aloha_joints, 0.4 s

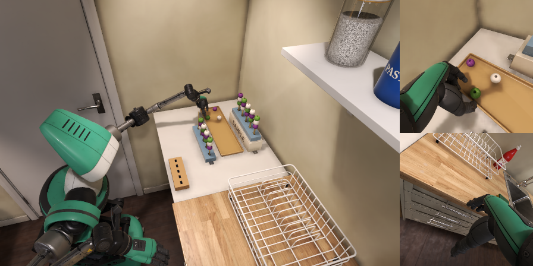R joints 79 118 -25 130 110 -74 26, 401 -356 93, 0 0 -100, 100 0 0, 96, tips 15 -12 123, 21 106 124, 4 106 125, -13 107 122, -28 104 102. L joints 103 54 -51 61 45 -90 73, 693 523 33, 28 -22 -93, -33 -94 12, 31, tips 15 -15 124, 15 -79 126, 7 -43 74, -10 -41 66, -21 -39 59. Torso joints 101. Base. Camera 541 -723 988, 7 74 -67, 100 -9 0
[1.790, 0.951, -0.881, 1.073, 0.791, -1.570, 1.273, 0.33, 0.015, -0.015, 0.124, 0.015, -0.079, 0.126, 0.007, -0.043, 0.074, -0.010, -0.041, 0.066, -0.021, -0.039, 0.059, 1.373, 2.060, -0.432, 2.274, 1.924, -1.289, 0.455, 1.00, 0.015, -0.012, 0.123, 0.021, 0.106, 0.124, 0.004, 0.106, 0.125, -0.013, 0.107, 0.122, -0.028, 0.104, 0.102, 0.101, 0.000, 0.000, 0.000]

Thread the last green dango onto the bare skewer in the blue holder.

[1.739, 0.944, -0.881, 1.074, 0.786, -1.526, 1.298, 0.23, 0.015, -0.021, 0.124, 0.015, -0.070, 0.126, 0.007, -0.043, 0.074, -0.010, -0.041, 0.065, -0.021, -0.039, 0.059, 1.373, 2.060, -0.432, 2.274, 1.924, -1.289, 0.455, 1.00, 0.015, -0.012, 0.123, 0.021, 0.106, 0.124, 0.004, 0.106, 0.125, -0.013, 0.107, 0.122, -0.028, 0.104, 0.102, 0.101, 0.000, 0.000, 0.000]
